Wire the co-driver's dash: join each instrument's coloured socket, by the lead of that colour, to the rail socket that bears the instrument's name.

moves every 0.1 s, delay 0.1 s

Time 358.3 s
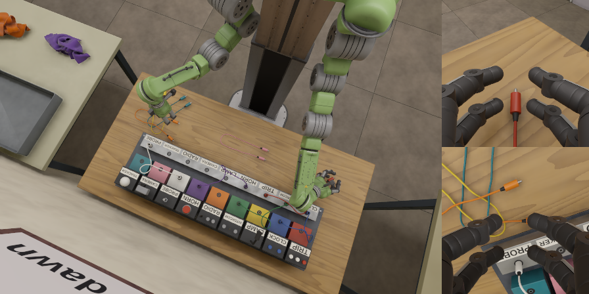C576 R437770352500600500573500432023t518480647i518520647m482520646r482480647e493727401 L629796284577549540546500411024t518520646i518480647m482480646r482520647e591732328

hold
hold
hold
L501486502498500504500
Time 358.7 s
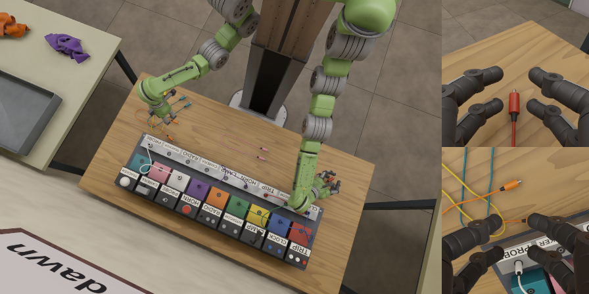C576 R438770351500600500573500432023t518480647i518520647m482520646r482480647e493727401 L629796283578547541546500411024t518520646i518480647m482480646r482520647e590731325

L502472502496500508500
L503460503494500511500
L504456504494500511500
L504458503494500512500
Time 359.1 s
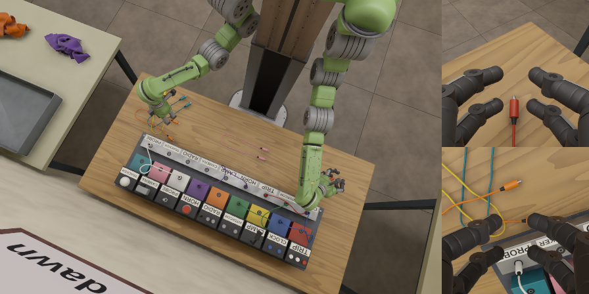C576 R438770351500600500573500432023t518480647i518520647m482520646r482480647e493727401 L630785284572558537546499411024t518520646i518480647m482480646r482520647e593731334

Re499501499 L503464502494500512500e507482514
L503471502495499511500
L502477502495499509500
L502488502
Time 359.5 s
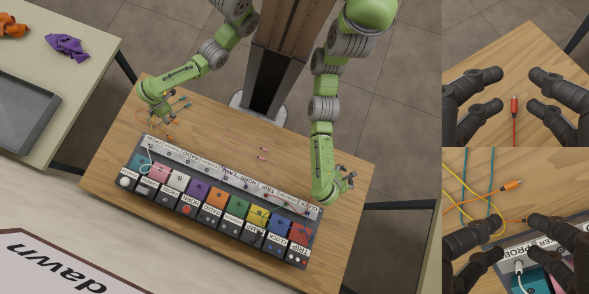C576 R437770352500600500573500432023t518480647i518520647m482520646r482480647e493728401 L631772284562572532546500411024t518520646i518480647m482480646r482520647e596725341

L501495501
hold
L500499500500500500500
B501500500
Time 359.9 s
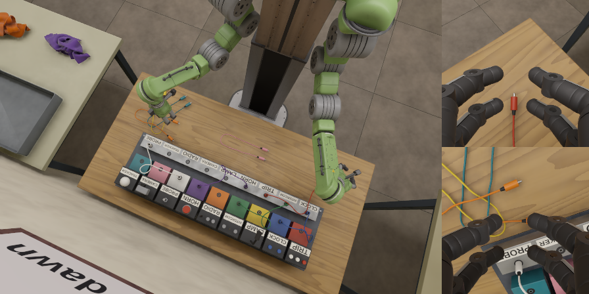C576 R438770351500600500573500432023t518480647i518520647m482520646r482480647e493728401 L631770284560574531546499411024t518520646i518480647m482480646r482520647e597724342

B509500500
L501500502 B521501500
B530501500
B531500500
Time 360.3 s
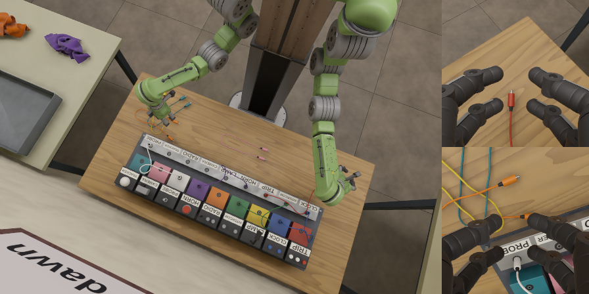C576 R436769348500600499573499432023t518480647i518520647m482520646r482480647e491728398 L629769281559575530546499411024t518520646i518480647m482480646r482520647e595723339

B523500500
hold
L502497506
hold
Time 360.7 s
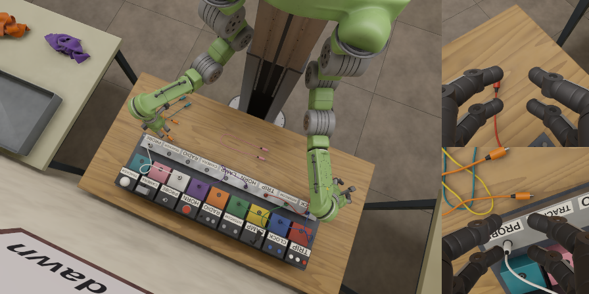C576 R432771337501600501573500432023t518480647i518520647m482520646r482480647e488728389 L625771270560574531546500411024t518520646i518480647m482480646r482520647e592724330

hold
hold
hold
hold
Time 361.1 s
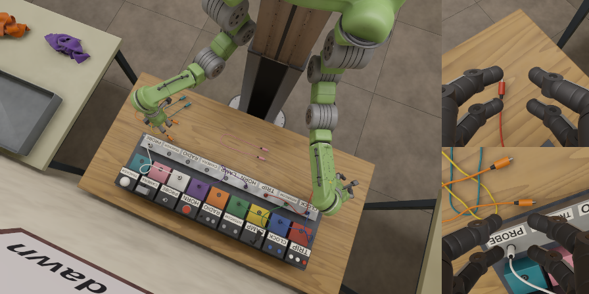C576 R433769341500600499573499432023t518480647i518520647m482520646r482480647e488728390 L627769274559574530546499411024t518520646i518480647m482480646r482520647e592724331

hold
hold
hold
L502508507501499497500
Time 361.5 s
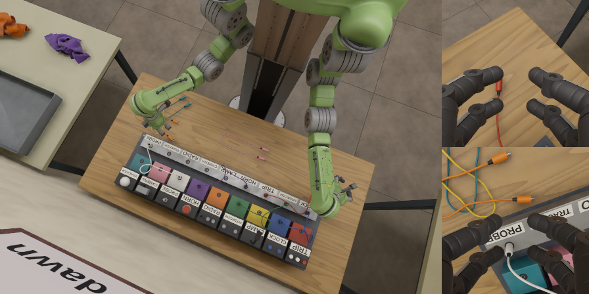C576 R433770339500600500573500432023t518480647i518520647m482520646r482480647e488728389 L626770272560574531546499411024t518520646i518480647m482480646r482520647e592724331

L503519510503498494500e498503499
L503529512505498492500e498507499
L504532514505498491500e498509499
R500500500 L504533515505497491500
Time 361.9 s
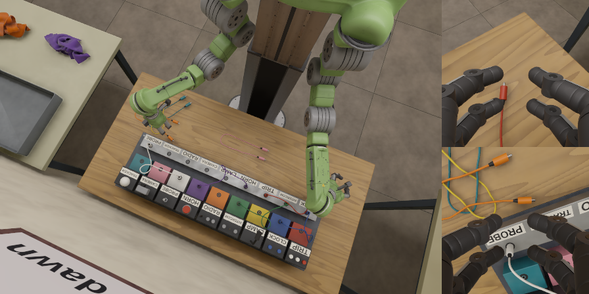C576 R433770340500600500573500432023t518480647i518520647m482520646r482480647e488727389 L627778277565567536549500413024t518520646i518480647m482480646r482520647e591725331

L504531515505497491500
L504529513505497491500
L503525510505497491500
L501520506504498492500
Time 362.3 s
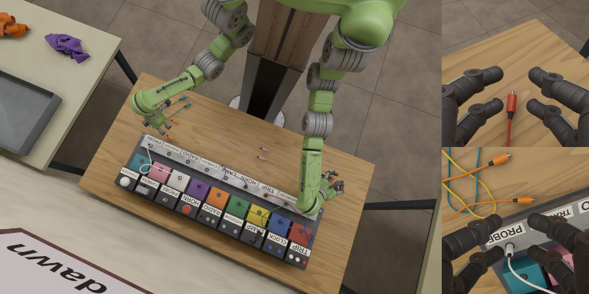C576 R433770340500600500573500432023t518480647i518520647m482520646r482480647e488728389 L629790282571555544553499415024t518520646i518480647m482480646r482520647e590729328

L500516505504499494500
L500509503502499497500
hold
hold
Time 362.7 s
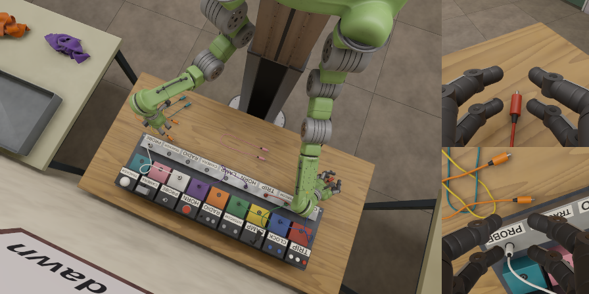C576 R433770340500600500573500432023t518480647i518520647m482520646r482480647e488728389 L629796284574547548554499416024t518520646i518480647m482480646r482520647e589730322

hold
L500507501500502500500i500501500m500501500r500499500
L500514500500503500500t500493498i500511497m500510497r500489497
L500517500500504500500t500498500i500502500m500502500r500498500
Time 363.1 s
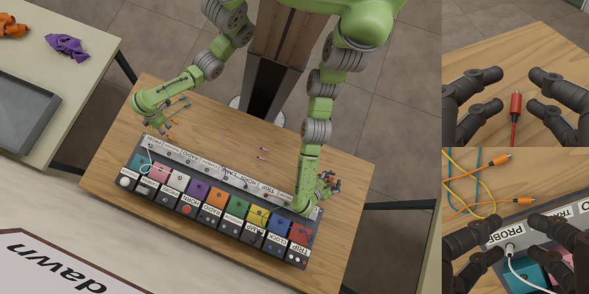C576 R433770340500600500573500432023t518480647i518520647m482520646r482480647e488728389 L629798284575547547553499415023t518520646i518481647m482481646r482519647e589731322

L500516499500504500500t500495499i500507498m500507498r500493498
L500513501500504500500t500488496i500517493m500517493r500483493
L500509501499504500500t500498499i500503499m500503499r500497499
L500505502t500504502i500493503m500494503r500507503
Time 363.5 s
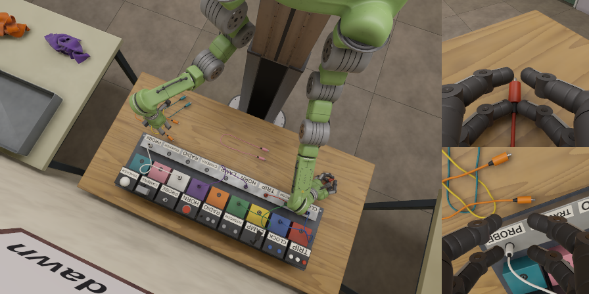C576 R433770340500600500573500432023t518480647i518520647m482520646r482480647e488728389 L630804283578547543548500413000t518509644i518494642m482492643r482507643e588733321

Lm500490504r500511504
Lt500504502m500492503r500508503
hold
Lm500496502
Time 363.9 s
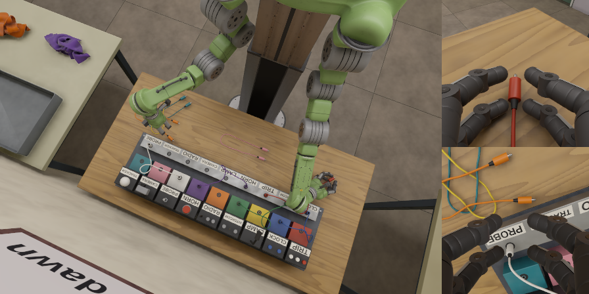C576 R433770340500600500573500432023t518480647i518520647m482520646r482480647e488728389 L629804283578547541547499412016t518516647i518484647m482485646r482516646e588733322

L503501502500501501500
L504501502500502500500
L504502503m500497502
hold
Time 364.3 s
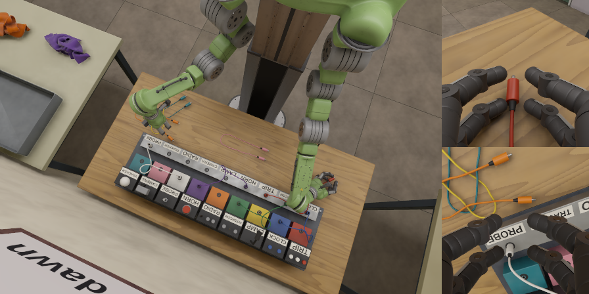C576 R433770340500600500573500432023t518480647i518520647m482520646r482480647e488728389 L630804283579547540546499411017t518516647i518484647m482484646r482517647e588734323

L502503502r500500501
Lt500497500i500503500m500501501r500497500
Lt500495500i500505500m500505500r500493499
Lt500495500i500506500m500506500r500493499
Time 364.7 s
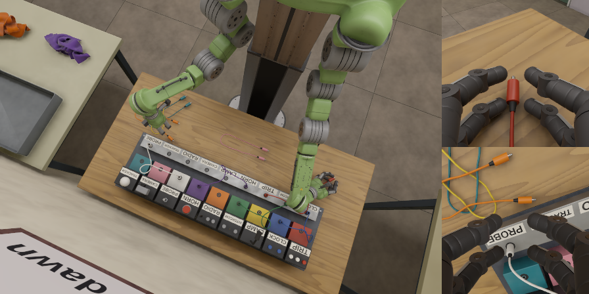C576 R432770340500600500573499432023t518480647i518520647m482520646r482480647e488728389 L630804283579547540545499411014t518515647i518485647m482484647r482517648e588734323

L502503502500500501500t500495500i500506500m500506500r500493500
Lt500495500i500506500m500507499r500494500
Lt500495500i500506500m500507499r500494500
L502503501t500495500i500505500m500508499r500500499
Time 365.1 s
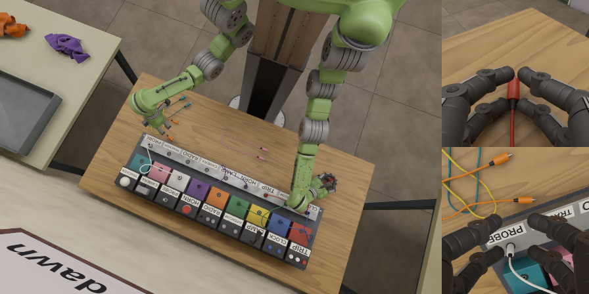C576 R432770340500600500573499432023t518480647i518520647m482520646r482480647e488728389 L630804283579547540545500411000t518508647i518492647m482486648r482509647e589734323

Lt500498500i500502499m500503499r500498499
Lt500493496i500511494m500513494r500488494
Lt500497498i500506497m500508497r500493498
Lt500496498i500506497m500509497r500494498
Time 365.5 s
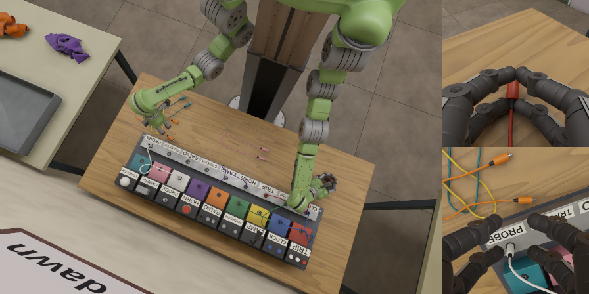C576 R432770340500600500573499432023t518480647i518520647m482520646r482480647e488728389 L630804284579547540545500411000t518506647i518494647m482487647r482506646e589734323

Lt500491496i500513494m500516494r500487495
Lt500481490i500527484m500530485r500473485
L501497501t500473482i500538472m500541473r500463473
L502490501t500474483i500537473
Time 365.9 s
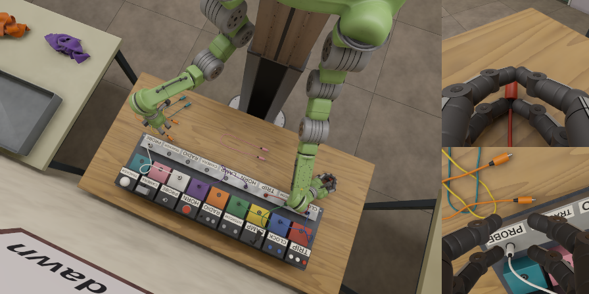C576 R432770340500600500573499432023t518480647i518520647m482520646r482480647e488728389 L630804284579547540545500411000t518505646i518495646m482487647r482505646e589734323

L502482501498500503500
L503479502495500508500
L503477503493500513500
L504477504492500516500
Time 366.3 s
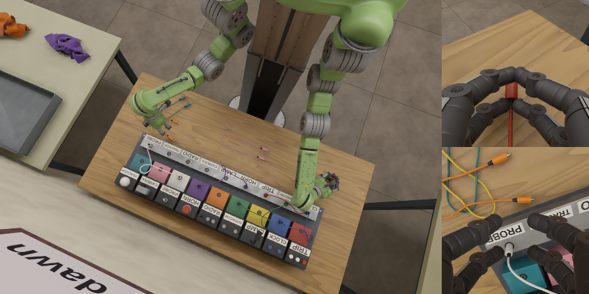C576 R433770339500600500573500432023t518480647i518520647m482520646r482480647e488728389 L631798283575555537545499411000t518504646i518495646m482487647r482505646e590733330

L504477503492500515500
L504479502493500513500
L502485501495500509500
L501493501
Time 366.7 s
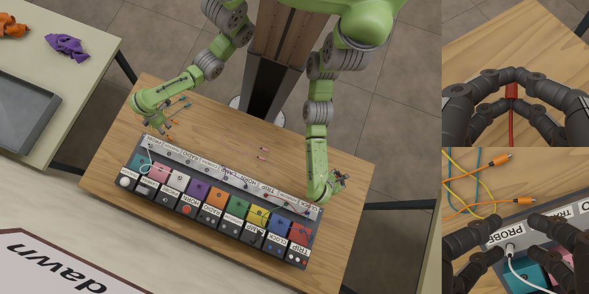C576 R433770340500600500573500432023t518480647i518520647m482520646r482480647e488728389 L632789284561573530545499411000t518504646i518495646m482487647r482505646e593731341

hold
hold
hold
L496490495498497505500
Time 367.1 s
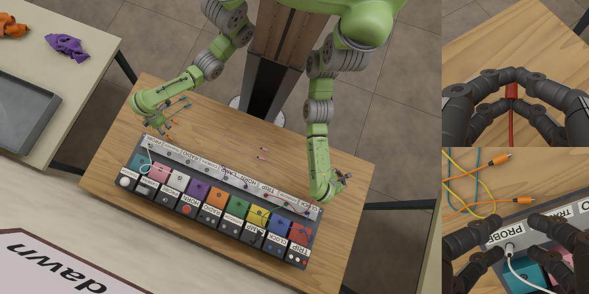C576 R433770340500600500573500432023t518480647i518520647m482520646r482480647e488728389 L632789284560574530545499411000t518504646i518495646m482487647r482505646e593731342

L492480488495494510500
L488472481493492512500
L486470479492491513500
L485467477491491514500
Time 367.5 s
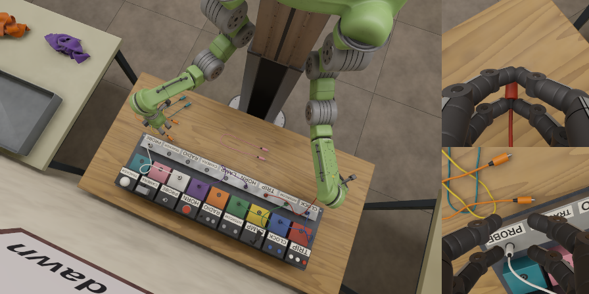C576 R433770340500600500573500432023t518480647i518520647m482520646r482480647e488728389 L628781279547583528553499415000t518504646i518495646m482487647r482505646e594727339

L484466477491491514500
L483468476491491513500
L481470475490490513500
L480475473489490513500
